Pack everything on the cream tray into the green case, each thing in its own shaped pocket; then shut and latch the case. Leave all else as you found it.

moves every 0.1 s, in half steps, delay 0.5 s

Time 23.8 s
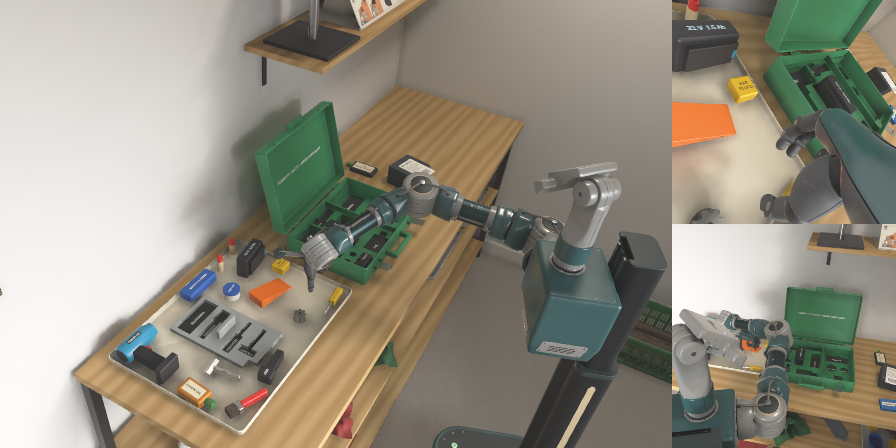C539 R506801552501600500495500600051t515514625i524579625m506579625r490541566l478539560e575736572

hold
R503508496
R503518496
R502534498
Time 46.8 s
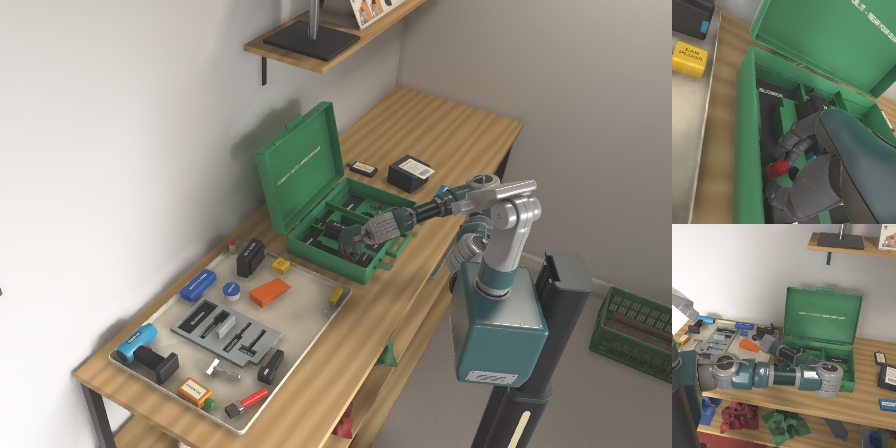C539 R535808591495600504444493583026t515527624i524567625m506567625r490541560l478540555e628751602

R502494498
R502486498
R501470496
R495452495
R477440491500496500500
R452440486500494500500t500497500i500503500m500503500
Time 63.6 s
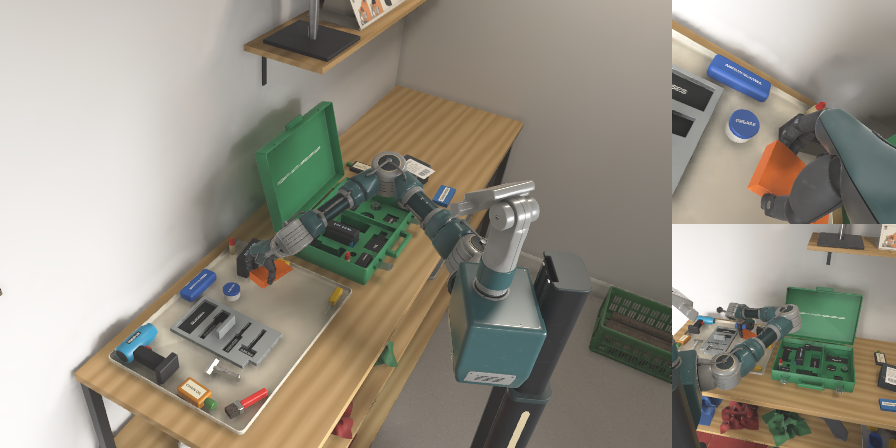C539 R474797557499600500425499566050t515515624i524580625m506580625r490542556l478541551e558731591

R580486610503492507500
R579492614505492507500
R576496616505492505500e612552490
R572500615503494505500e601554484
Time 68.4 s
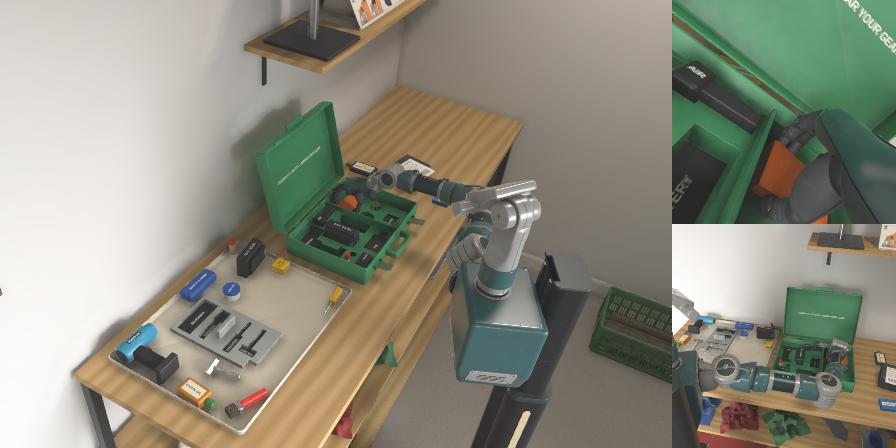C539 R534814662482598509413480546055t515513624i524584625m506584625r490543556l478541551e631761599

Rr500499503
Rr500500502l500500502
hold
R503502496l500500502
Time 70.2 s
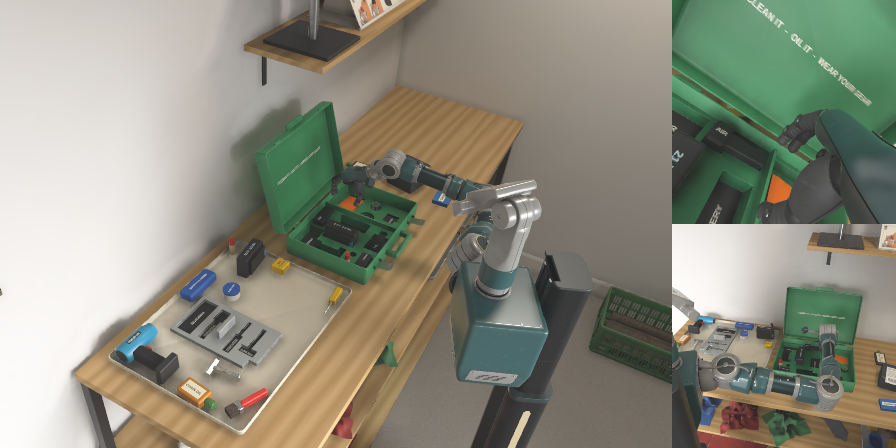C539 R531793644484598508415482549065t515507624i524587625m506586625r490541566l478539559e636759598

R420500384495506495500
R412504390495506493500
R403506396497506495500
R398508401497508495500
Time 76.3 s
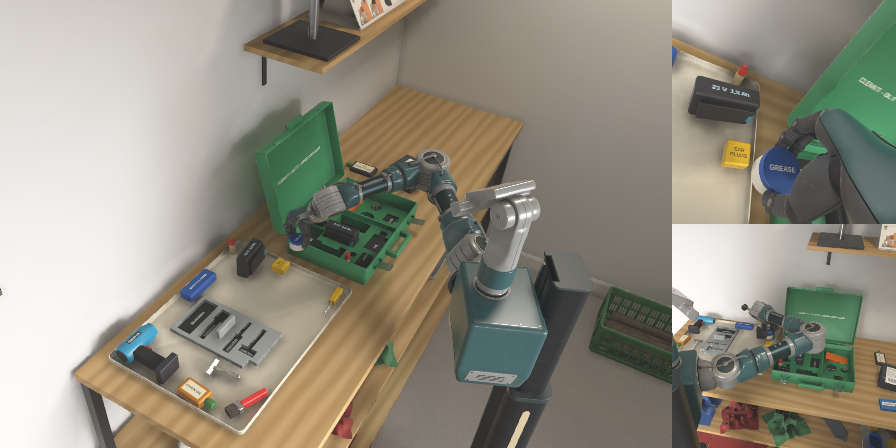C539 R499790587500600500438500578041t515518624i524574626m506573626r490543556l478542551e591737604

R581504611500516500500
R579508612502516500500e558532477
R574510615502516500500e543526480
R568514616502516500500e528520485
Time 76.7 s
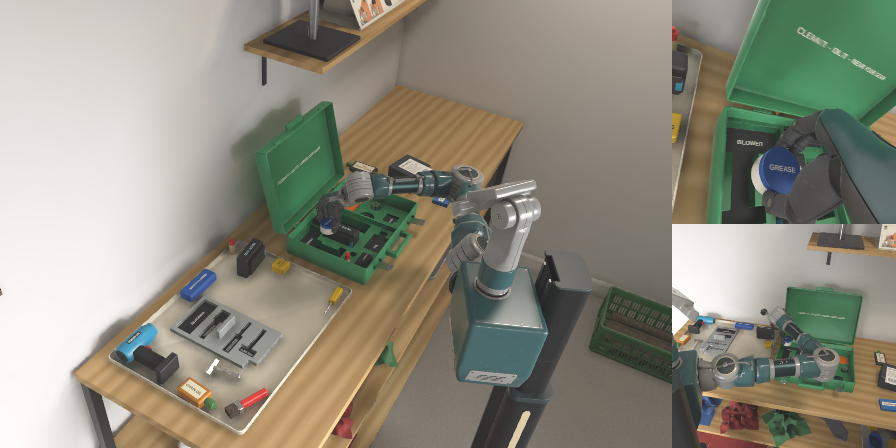C539 R521788607499600500446500584041t515518624i524574626m506573626r490543556l478542551e616749604

R558522606502514500500e516510491
R547530589502512500500e509506496
R531528557e502504498
R517522528502504500500
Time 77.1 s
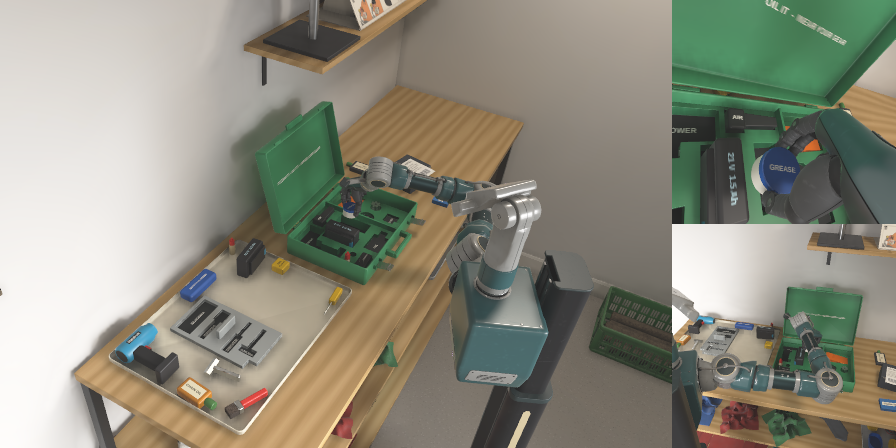C539 R538790630499600499456500590041t515518624i524574626m506573626r490543556l478542551e631758600

R505510507
hold
hold
hold
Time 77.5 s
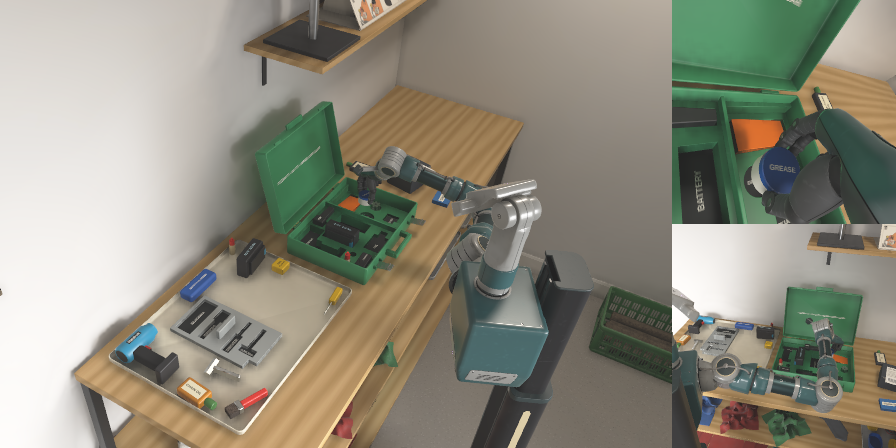C539 R550794652499600500465500594041t515518624i524574626m506573626r490543556l478542551e636761597

hold
R498500498
R496500497
hold
hold
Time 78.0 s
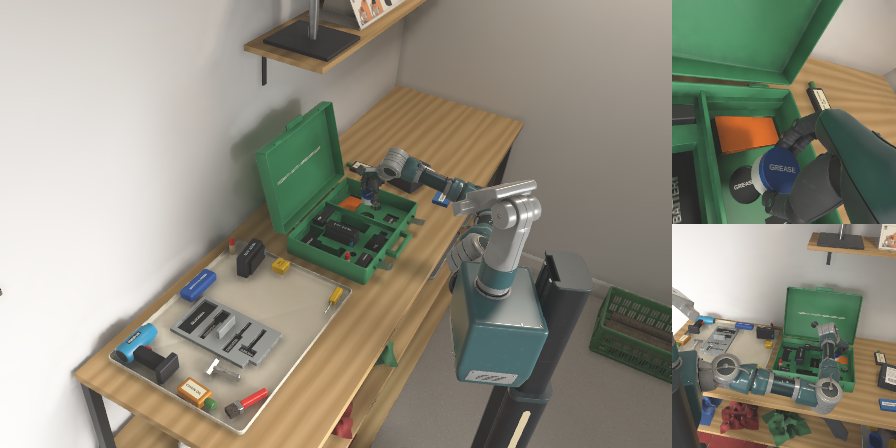C539 R552797656499600500467499594041t515518624i524574626m506573626r490543556l478542551e636761597

hold
R501500496500500498500
R501506496
R501518496
R501532496500500498500
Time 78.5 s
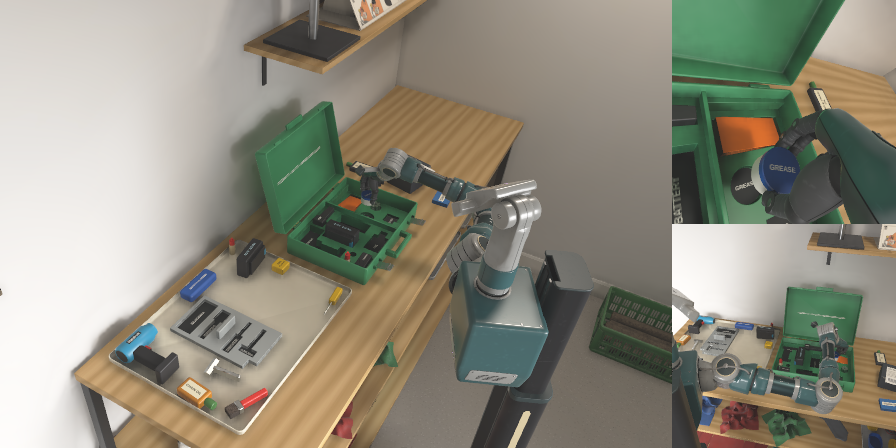C539 R552798656499600500467499594041t515518624i524574626m506573626r490543556l478542551e636761597

R501546496
R500552498
R500550498e500508498
R501544496
R500532498
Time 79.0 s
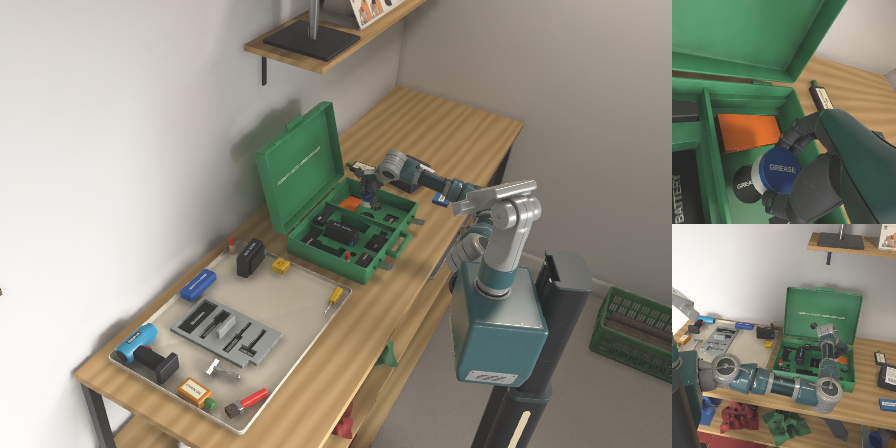C539 R552800656500600500467500594041t515518624i524574626m506573626r490543556l478542551e636761597

R502520498
R500512498
R501506496t502517497i498491498m500491497
R500502498t501506499i499497499m500497499
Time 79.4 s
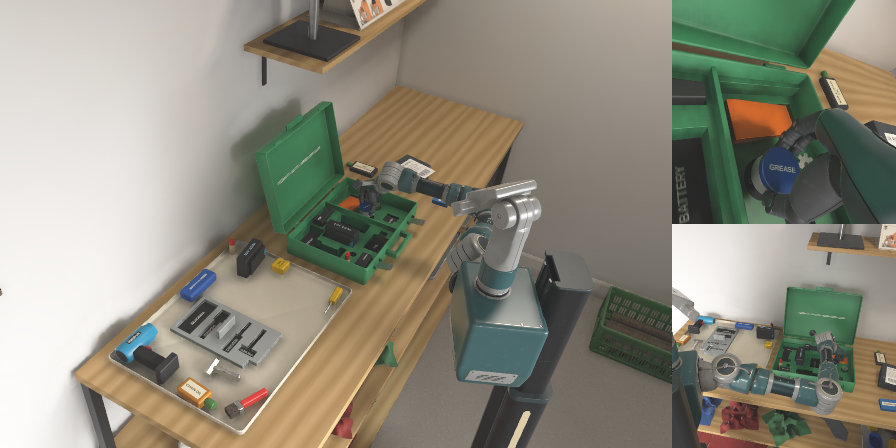C539 R552811656501600500467500594041t515518624i524574626m506573626r490543556l478542551e636761597

Rt500499500i500501500m500501500
Rt499499500i501501500
Rt499499500i500502500m500502500
Rt500498500i500502500m500502500
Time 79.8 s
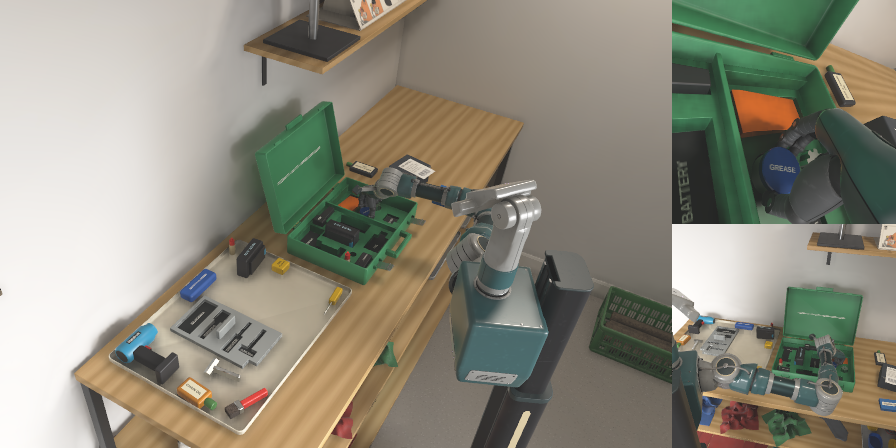C539 R552816656501600500467500594041t515518624i524574626m506573626r490543556l478542551e636762597

Rt500495500i500506500m500507500r500499501l500499501
Rt500493500i500507500m500508500r500499502
Rt500496500r500498506l500499504
Rr500499504
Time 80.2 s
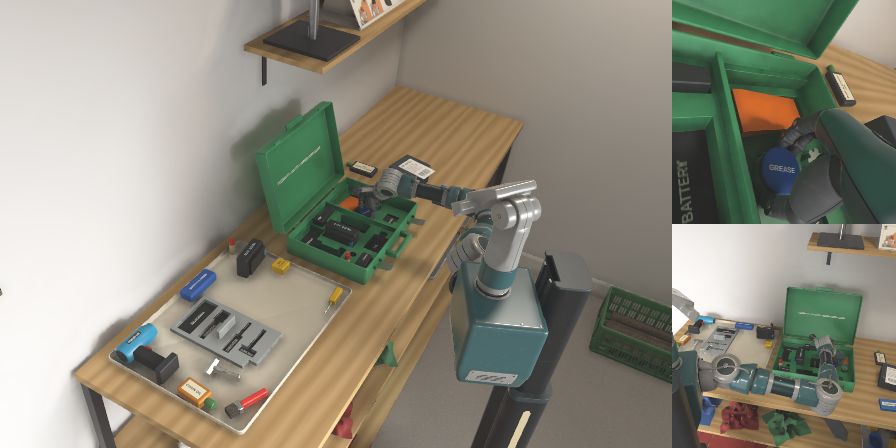C539 R552816656501600500467500594045t516516624i524576625m506575626r490543556l478542551e636762597

Rr500498504l501499506
Rr500498503
Rr500499503l501499504
Rr500500502
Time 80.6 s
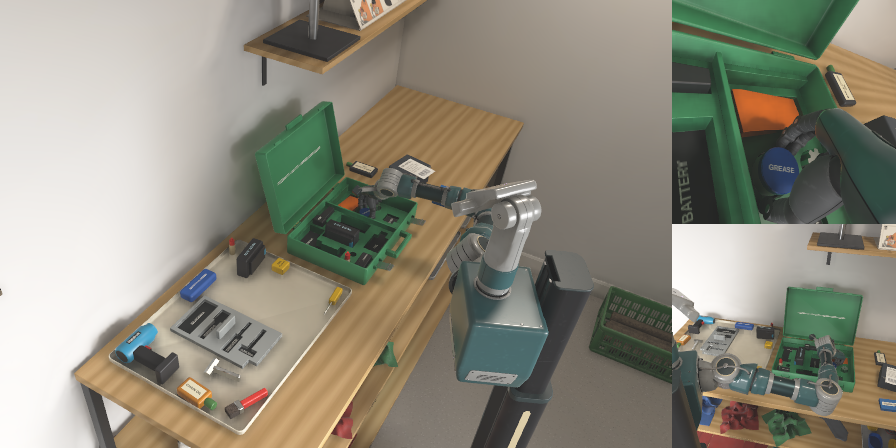C539 R552816656501600500467500594057t515510624i524582625m506582626r490542557l478541552e636762597

hold
Rr500501501
R500494498r500501501
R500484498r500501501
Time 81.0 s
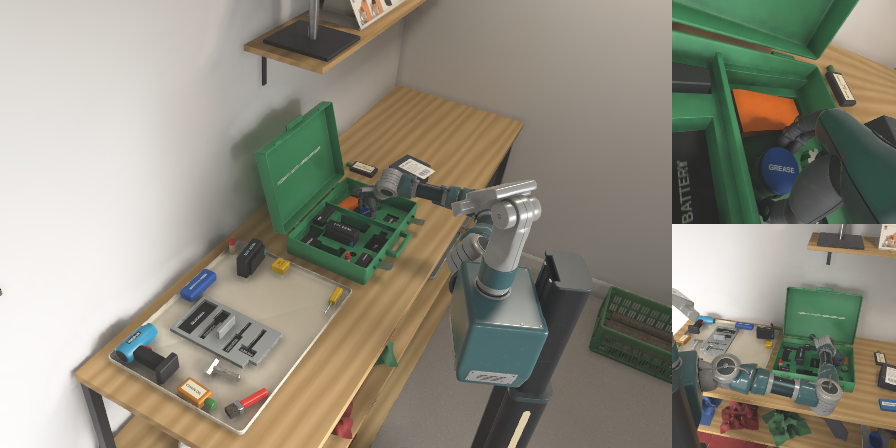C539 R552816656501600500467500594059t515510624i524584625m506584626r490539563l479539558e636762597

R501462496r500500501
R499440496
R489420485500504500500e486492507
R472412470500510500500e473490513
R444424444500520500500e450480523
R420444422500528500500
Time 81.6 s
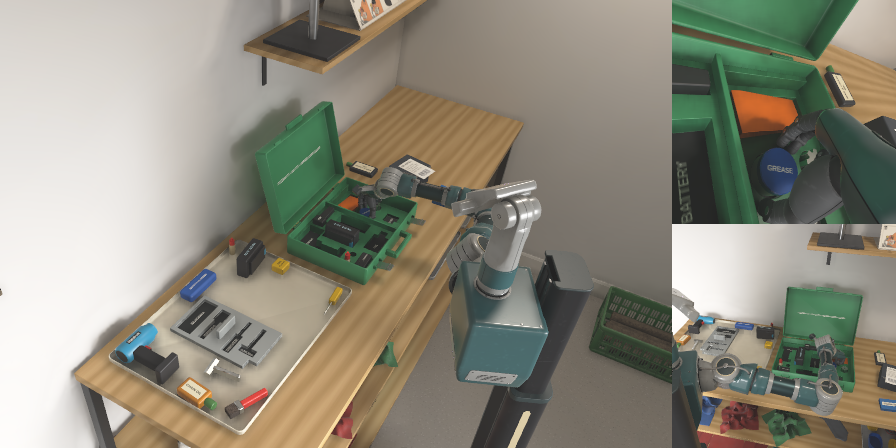C539 R552814656501600500467500594059t515510624i524584625m506584626r490540565l479539559e636762597

R405464407500532500500
R402478402500534498500
R400486400498534498500
R400492400498536500500
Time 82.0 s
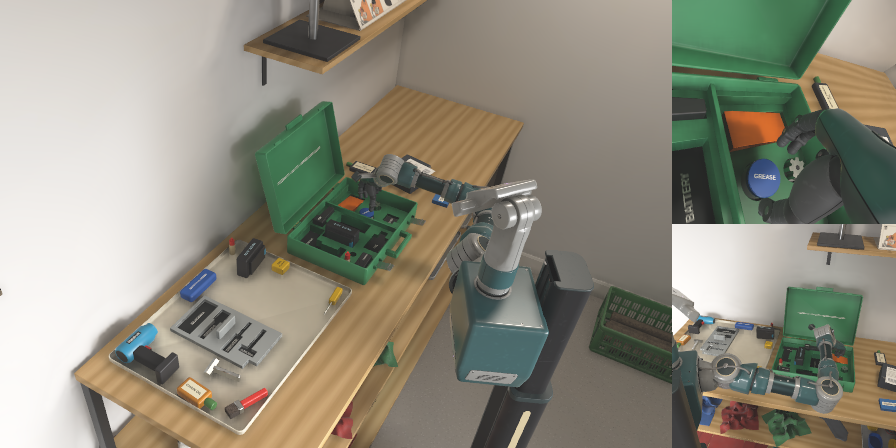C539 R550800653500600500470500595059t515510624i524584625m506584626r490540566l479539559e635760598

R400496400498536502500
R402500398500536500500
R402504398500536500500e352444466
R402510400500534500500e355456452
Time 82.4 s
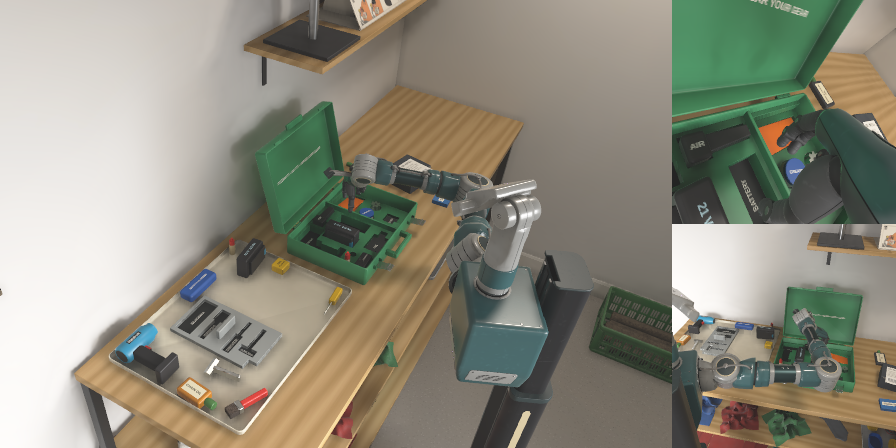C539 R532791636500600501491499600059t515510624i524584625m506584626r490540566l479539559e618750604

R404514403500534502500e361476441
R409524406498532502500e371492433
R428534422498528502500
R448542444500520502500
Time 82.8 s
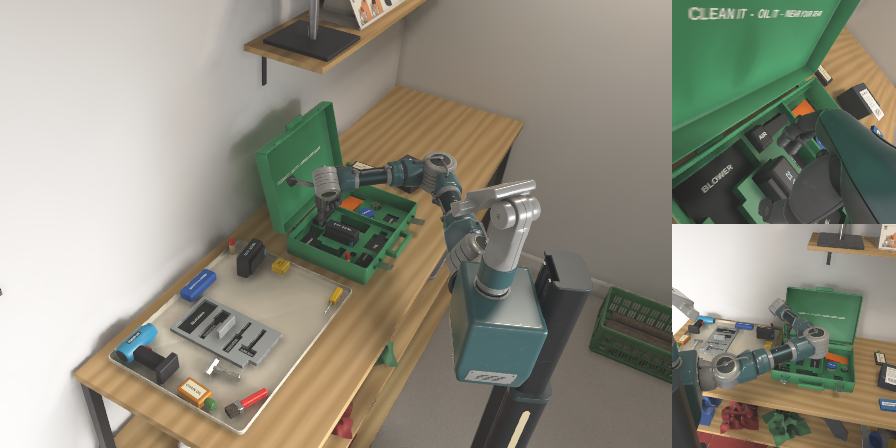C539 R511791615501600500517500599059t515510624i524584625m506584626r490540566l479539559e589736604

R473540470
R492530488
R502514498500500500500
R502504498
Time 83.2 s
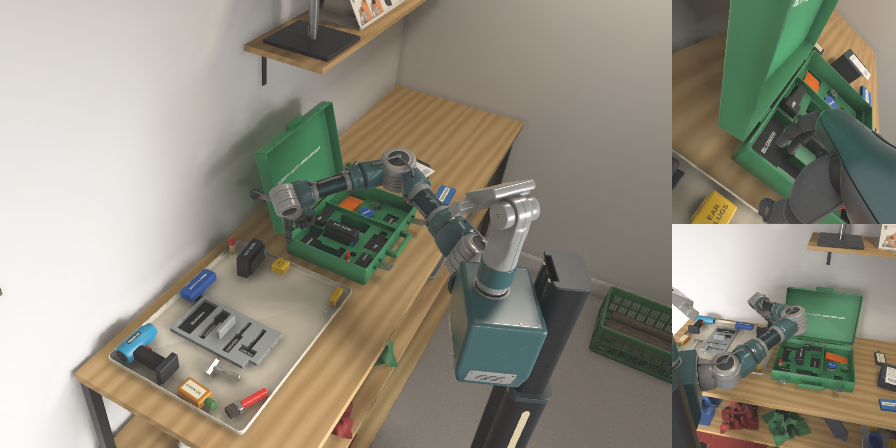C539 R491795595501600500540500592059t515510624i524584625m506584626r490540566l479539559e560730592

hold
hold
hold
hold
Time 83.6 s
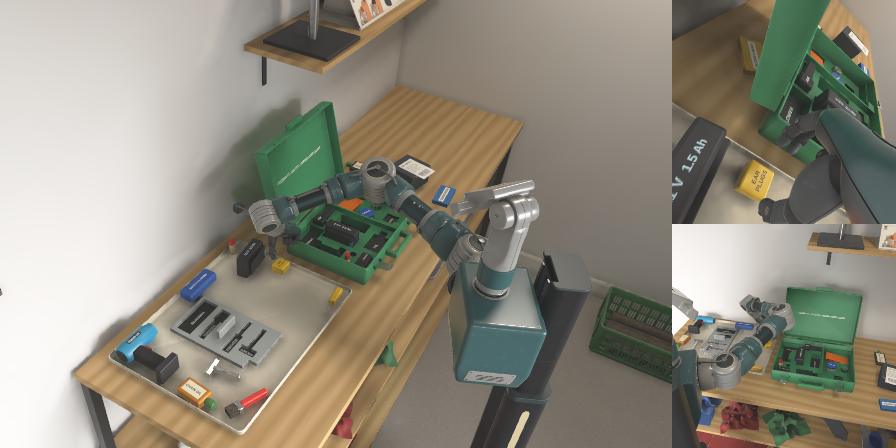C539 R484803588500600500548500588059t515510624i524584625m506584626r490540566l479539559e550733585

R504498499
hold
hold
hold
R502506498
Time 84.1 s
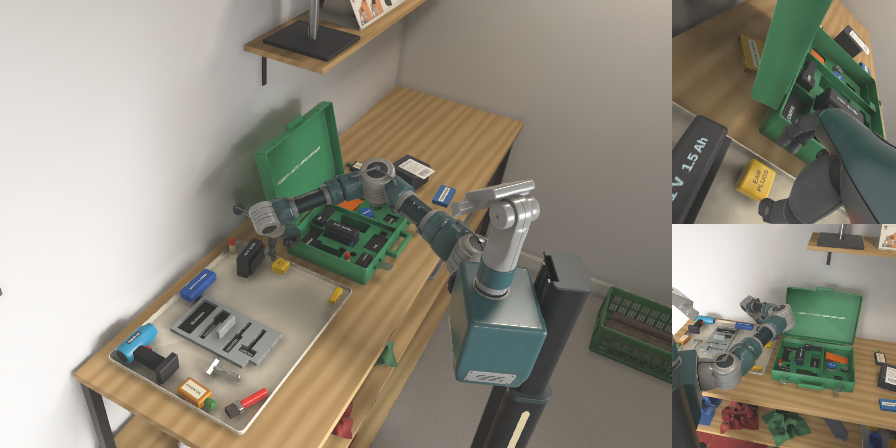C539 R484803588500600500548500587059t515510624i524584625m506584626r490540566l479539559e549734585

R502516498
R505530497
R503540496
R503544496502500500500
R502542498t500503500i499497500m500497500
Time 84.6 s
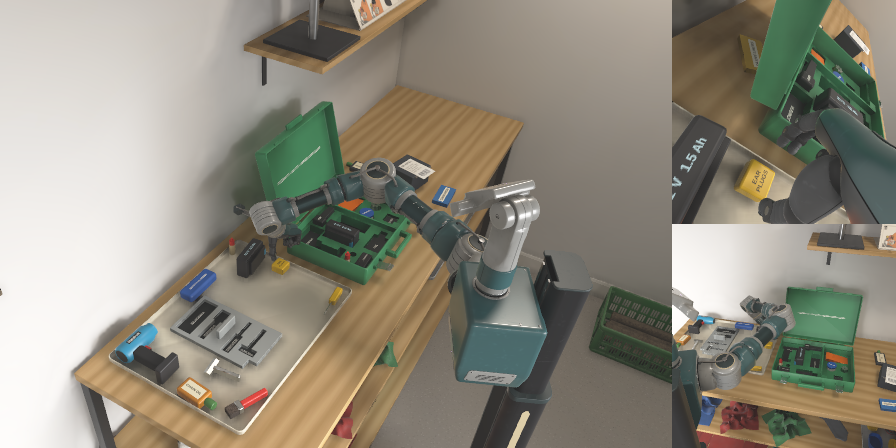C539 R484804588500600500548500588059t515510624i524584625m506584626r490540566l479539559e549734585

R502528498t500505500i499495500m500495500e493512494
R502514498t500505500i500495500m500495500e495500495
R503504496t499505500i500495500m500494500e496502497
Rt499504500i500495500m500494500e496500497
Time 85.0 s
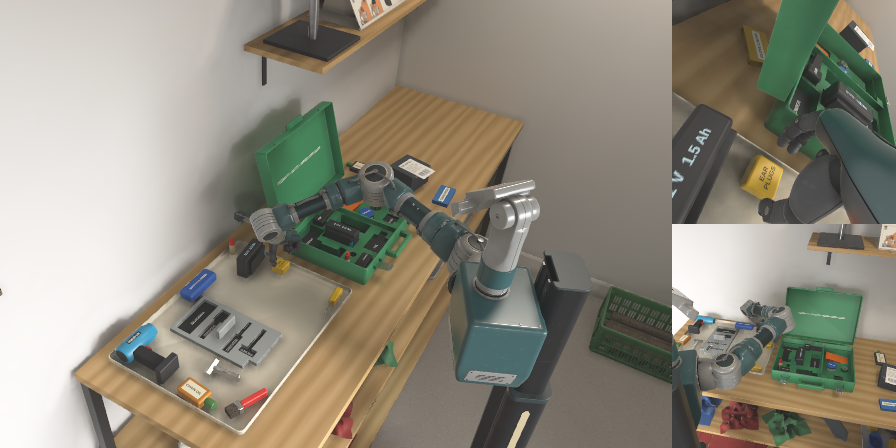C539 R484811588501600500548500587059t515510624i524584625m506584626r490540566l479539559e549736585

R502498498t500504500i500495500m500494500
Rt500504500i500495500m500494500
Rt500504500i500495500m500494500
Rt500499500i500495500m500499499
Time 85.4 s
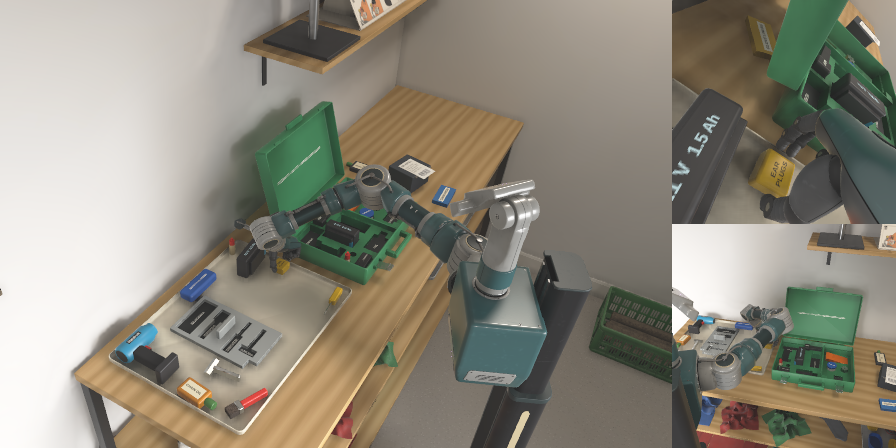C539 R484816588500600501548499588050t516514624i524579625m506579626r490540566l479539559e547739584

Rt500504500i500498500m500497499
Rt501513498i499496499m500494498r500501498l500500498
R502498498t502522495i499493498m499490497r500500497
R502492498t502523494i499491497m499489496l501500497
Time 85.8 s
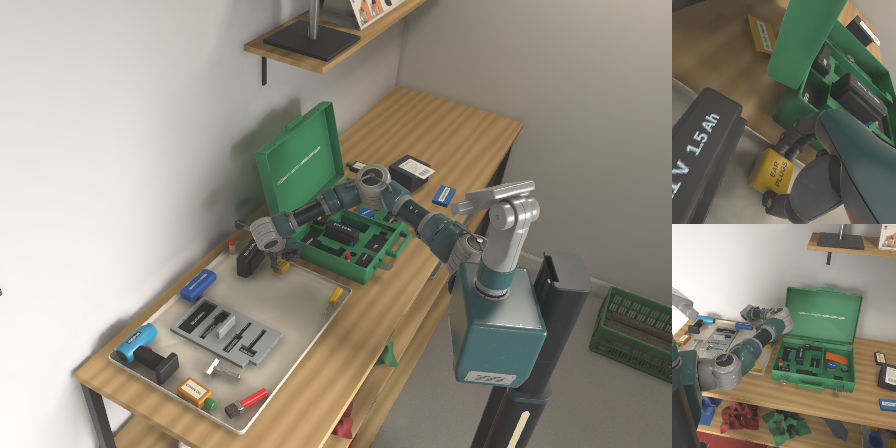C539 R484816588500600501548499587040t515518624i524573626m506572626r490540566l479539559e547738584

R502478498t501523494i499489497m499488496r500500497
R502448498t501522495r500500497l501501497
R504420499r500500497
R513402505r500500497l500500498
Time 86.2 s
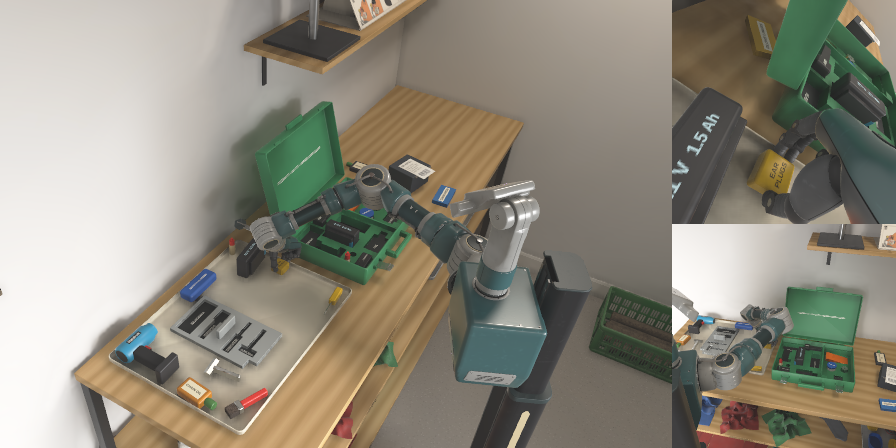C539 R484816588500600501548499587038t515518625i523571626m507571625r490540565l479539558e547738584

R532404515r500500497l500500498
R563426533
R588452549e589484553
R606470560r499501499l500501499
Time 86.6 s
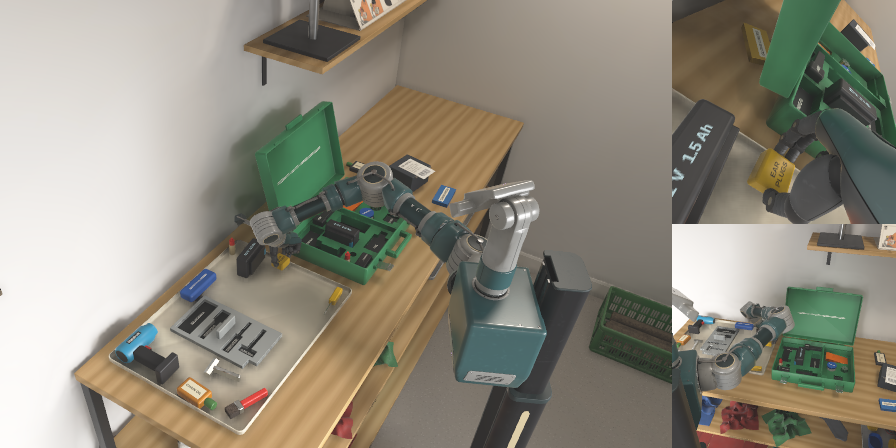C539 R484809588500600501548499587037t515520624i523571625m506571625r491540561l479540555e548736585

R613476564500498500500
R617484567
R614488570t501522495r500501499l500501499
R612492572
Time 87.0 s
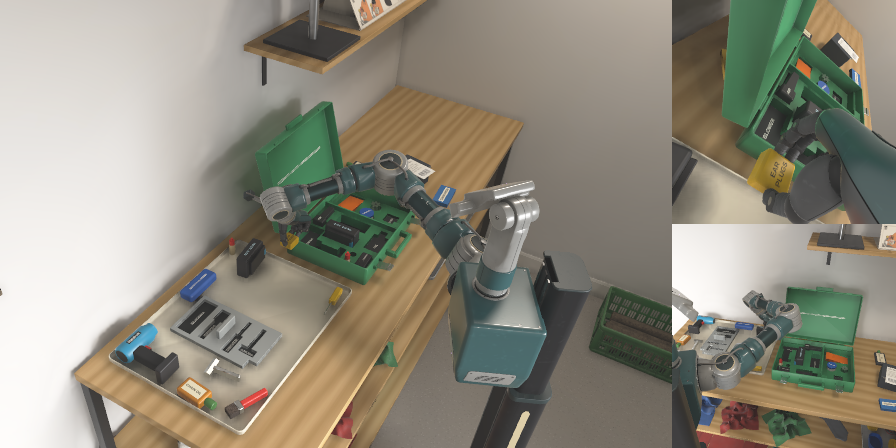C539 R493792593500600501548499588037t515519624i523571625m506571625r491540558l479540553e557730590

R608496571500500498500
R584500558r500501499
R559500541
R545498532
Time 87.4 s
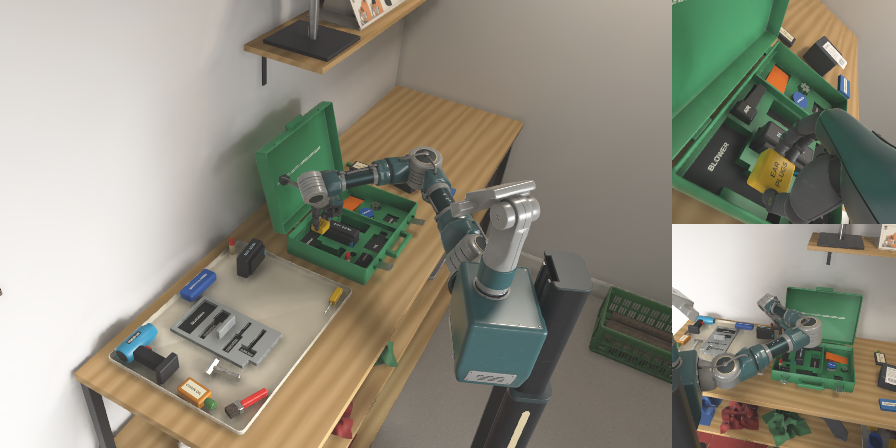C539 R516788607499600500548500588037t515519624i523571625m506571625r490541557l479541552e582733602

R543498531e547516499
R548500534500500500500
R569506553
R589510573
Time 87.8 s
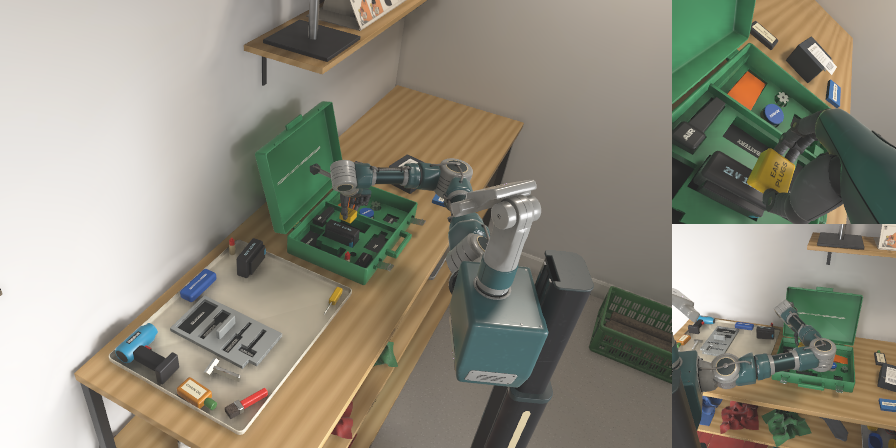C539 R535787621500600500547500588037t515519624i523571625m506571625r490542556l478542551e605743605

R601518586500500500500
R599524586500498500500
R590528580e562526476
R578526569t500522495m500488497r500501500
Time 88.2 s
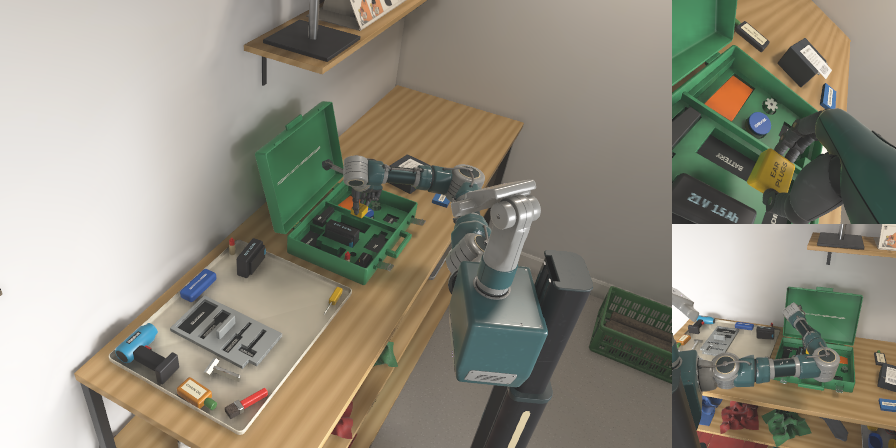C539 R545788628500600500547500588036t515519624i523571625m506571625r490542556l478542551e614747605

R552524547
R528516524
R509510508
R502502500
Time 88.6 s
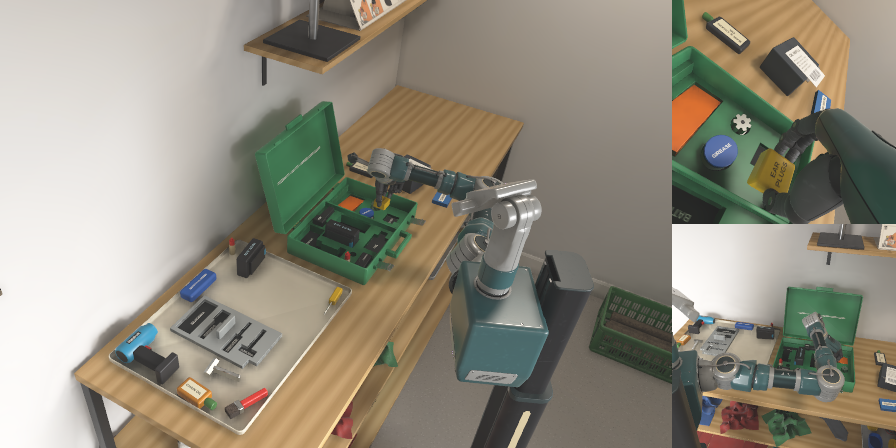C539 R564792646500600499546501589036t515519624i523571625m506571625r490542556l478542551e631753600

hold
hold
hold
hold
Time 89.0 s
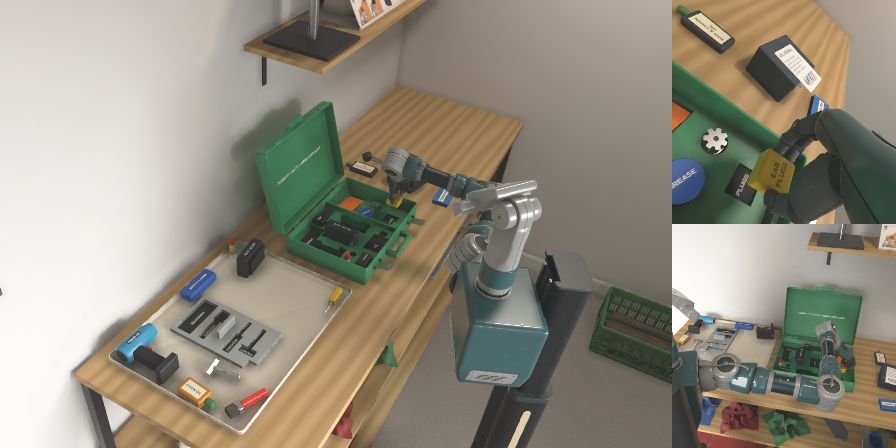C539 R574796655500600499546501589036t514520624i523571625m506571626r490543556l478542551e638756597

R496500497
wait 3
R500500498
R498506498
R499520496
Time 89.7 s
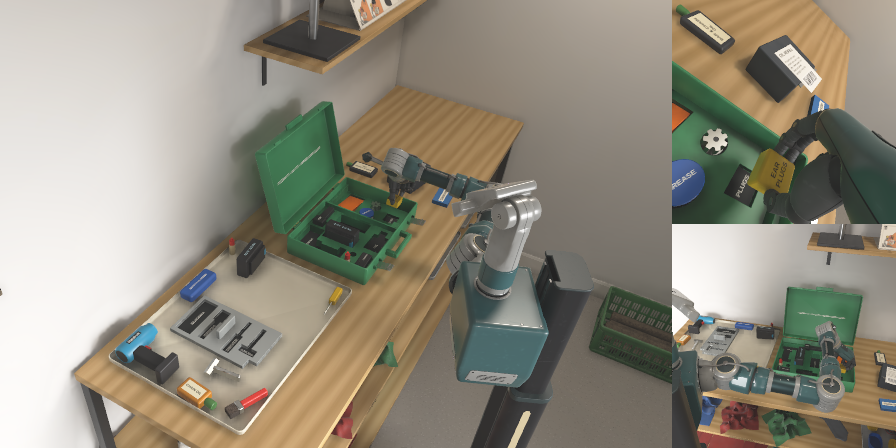C539 R574797655500600499546500589036t514520624i523571625m506571626r490543556l478542551e638756597

R499532496
R499546496
R500552498
R500550498e498508500
R500542498
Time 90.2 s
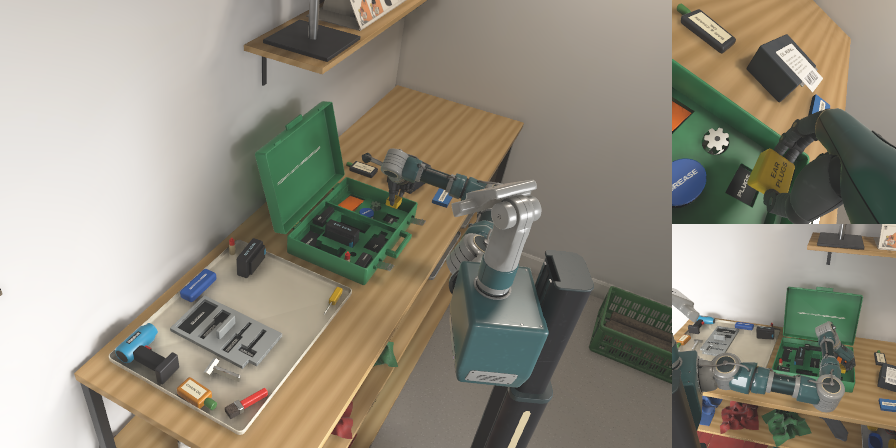C539 R574798655500600499546500589036t514520624i523571625m506571626r490543556l478542551e638756597

R500530498
R500520498
R500512498
R500508498t502517497i499492499m500490497
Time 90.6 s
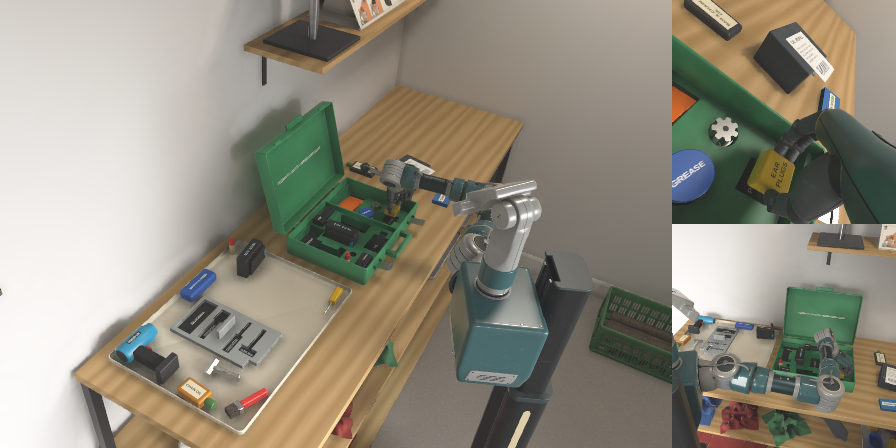C539 R573807655500600499546500589036t514520624i523571625m506571626r490543556l478542551e638756597

Rt500506499i500497499m500497499
Rt500499500i500501500m500501500
Rt500499500i500502500
Rt500499500i500502500m500502500
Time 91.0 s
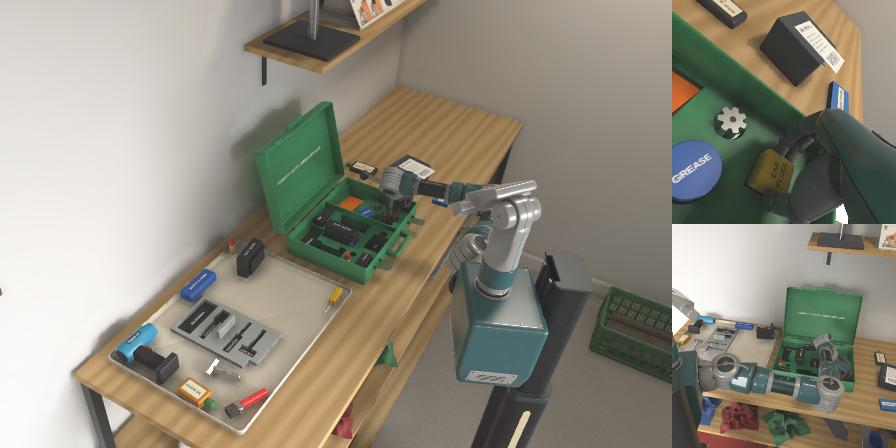C539 R573814655500600499546500589036t514520624i523571625m506571626r490543556l478542551e638757597

Rt500498500i500502500m500502500
Rt500495500i500505500m500507500r500499501l500499501
Rt500494500i500507500m500509499r500498504l500499504
Rt501497500i500506500m500506499l500499503
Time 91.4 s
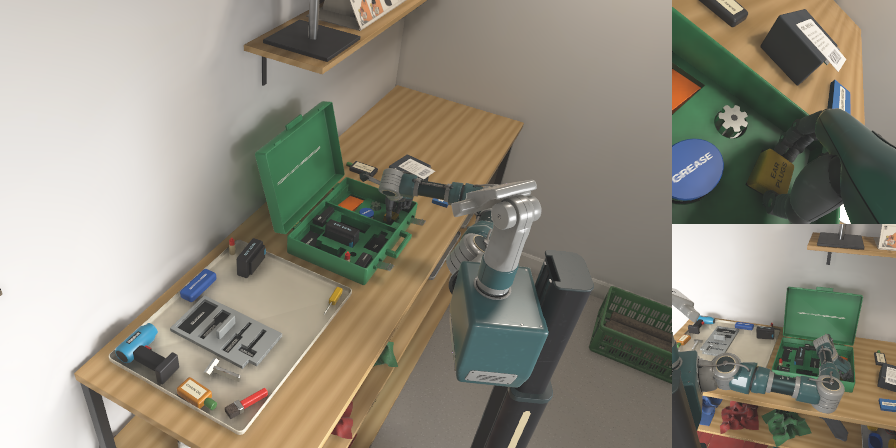C539 R574815655500600499546500589040t514517624i524572625m506572626r490543556l478542551e638757597

Rr500499506l501499506
Rr500499505
Rm500501500r500499504
Rr500500502l500500502
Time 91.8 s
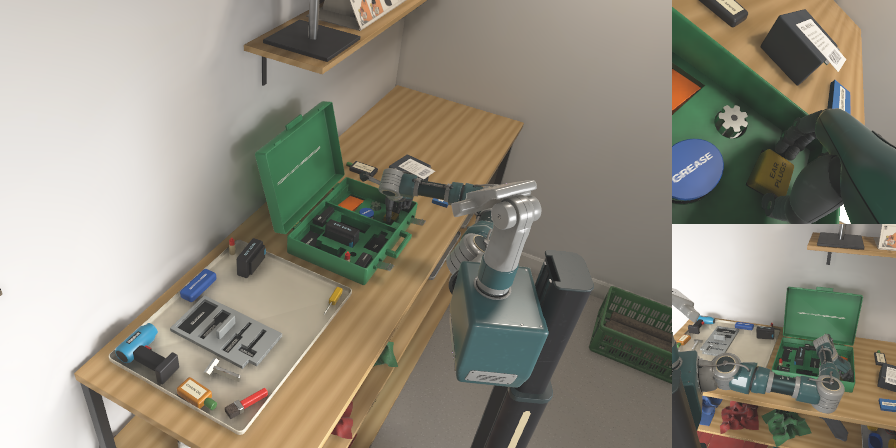C539 R574814655500600499546500589048t514514624i523576625m506577626r490542557l478541552e638757597

Rm500502500r500500502
hold
hold
hold
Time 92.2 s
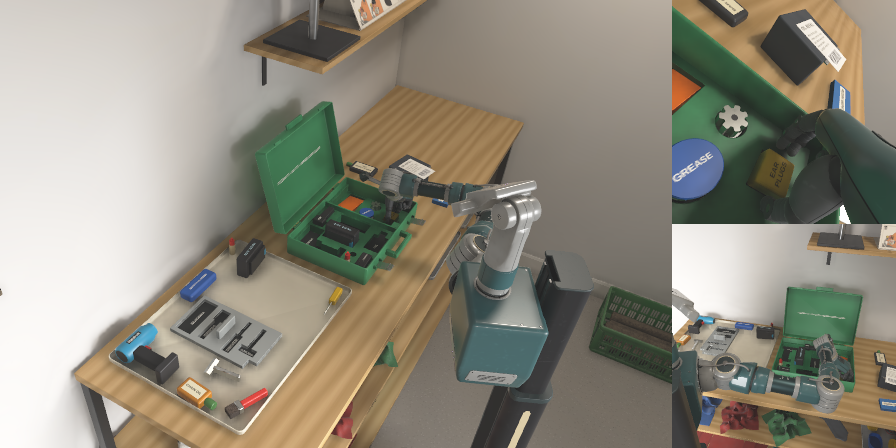C539 R573814655500600499546500589054t515512624i524581625m506581625r490540564l479540558e638757597

R500494498
R500484498
R500462498
R499440496
R487420483500494500500m500499500
R470416465500488500500t500503500i500497500m500497500e491498504
R445432440500480500500t500509500i500492500m500492500e482496509
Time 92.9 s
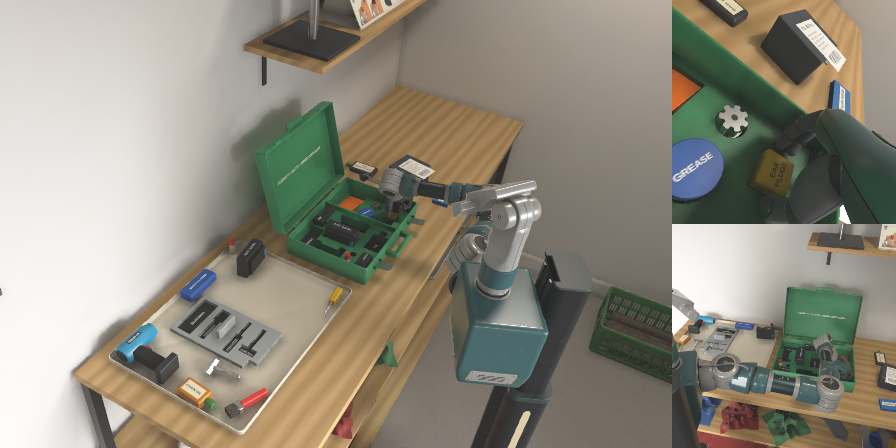C539 R573814655500600500546500589054t515512624i524581625m506581625r490540566l479540560e638757597

R425456417500474500500t500512500i500489500m500488500e471496512
R412474402500468500500t500503500i500499500m500499500
R407484397500466500500t501509499i500496500m500496499r500500498l500500498
R405490395498466500500t500502500i500497500m500496500r499500500l500499500
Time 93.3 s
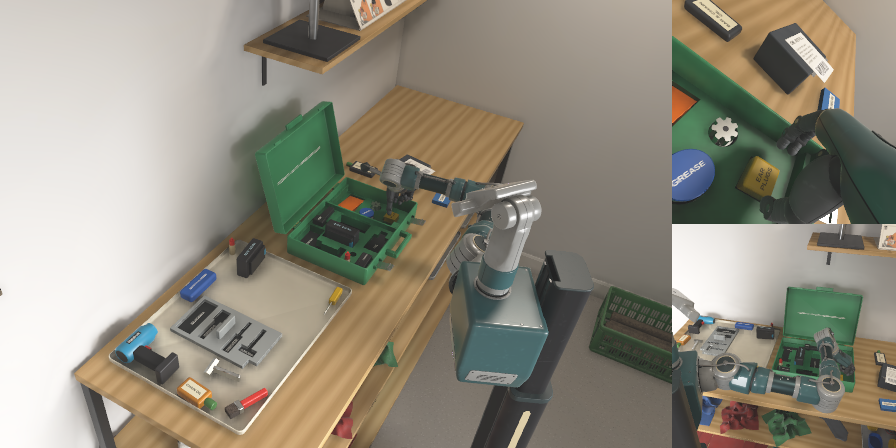C539 R573803654500600500545500589054t515512624i524581625m506582625r490540566l479540560e638756597

R406492393498466500500t500503500i500497500m500497500
R406494393500464500500t500510498i499494499m500493499r500501498l500500499
R405494395500464500500t500501500i500499500m500499500r500500501l501500500
R405494395500466500500t500507498i500496499m500496499r500500499l501500499
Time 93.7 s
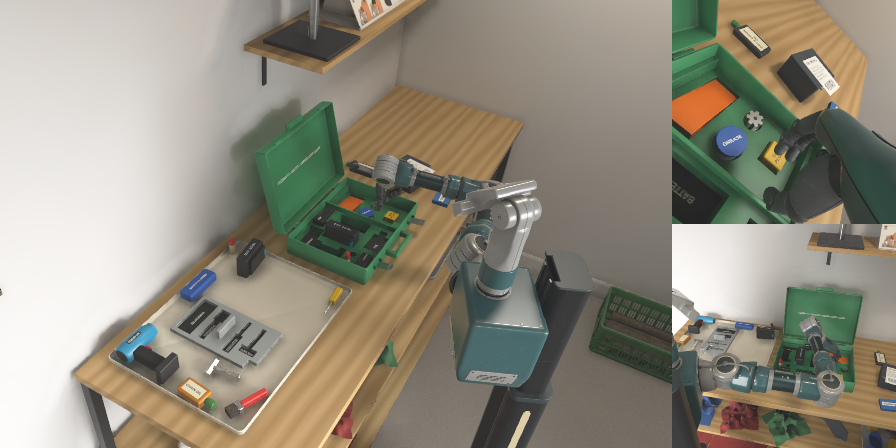C539 R559793639500600500529500596036t515522624i524572625m506573625r490540566l479540560e634755599

R405494395498466500500t499495501i501502501m500502501r500500502l500500501
R407498395498466502500r500500501l500500501
R407502395500464502500e402464492
R407508395500464502500
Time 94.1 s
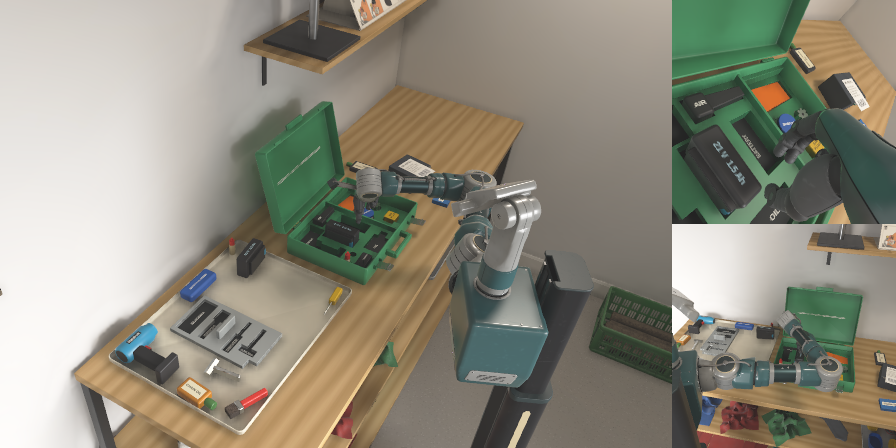C539 R539791617500600500504500600028t515527624i523569625m506570625r490540565l478539559e621749603

R407512395500466502500
R409520396500466500500
R409518396500466500500
R409516396500466502500e401484457
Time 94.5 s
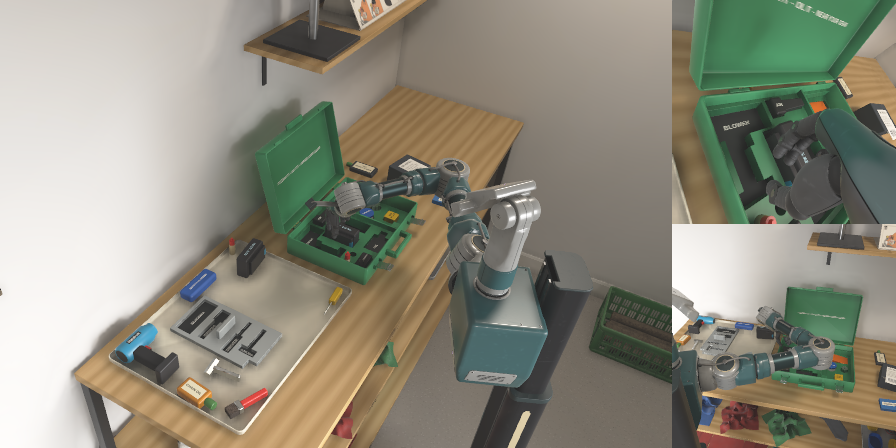C539 R519791596501600500480500598026t515527624i524568626m506569625r490540566l479539559e600742605

R409514396500466502500e404484450
R409512398500466502500e409490445
R409510396500466502500e412500439
R407508395500464502500e418500434
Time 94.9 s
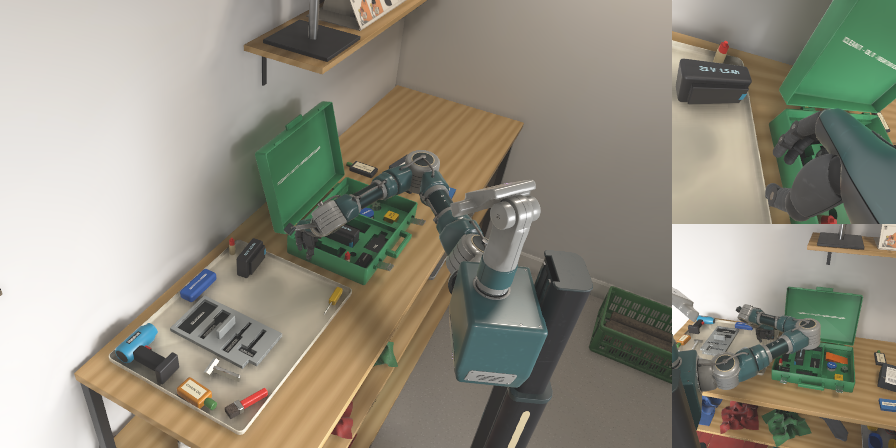C539 R500794574501600500456500590029t514525624i524569626m506569625r490540566l479539560e577735601

R407508397500464502500e424504431
R410508402500466502500e431506429
R419508408500470502500
R439504430500478502500
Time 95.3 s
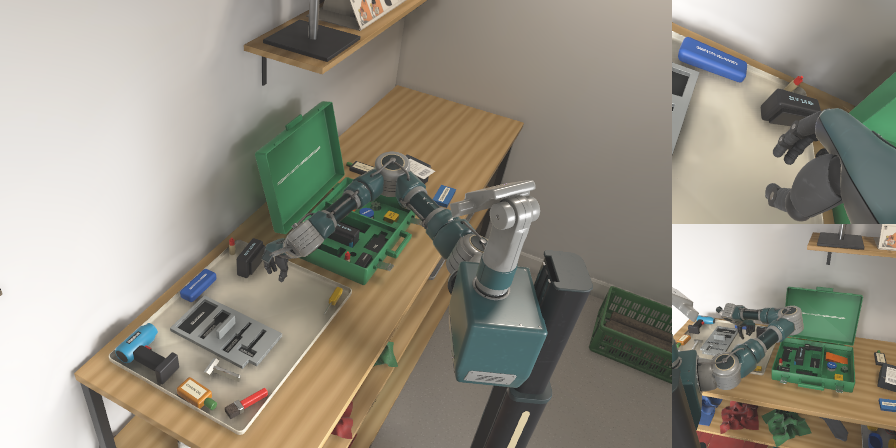C539 R481797553501600500436500577029t514525624i524569626m506569625r490540566l479539560e556732590

R460502455500484502500
R481500482
hold
hold
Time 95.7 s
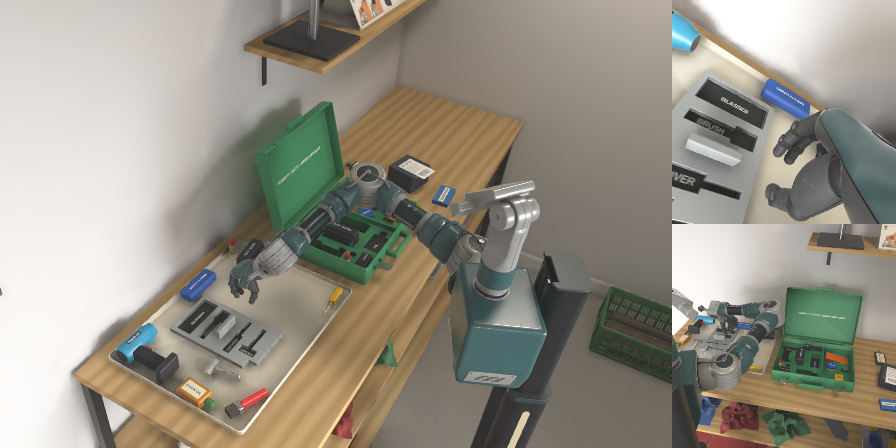C539 R462800532501600500419501558029t514525624i524569626m506569625r490540566l479539560e540733575

hold
hold
hold
R504498499
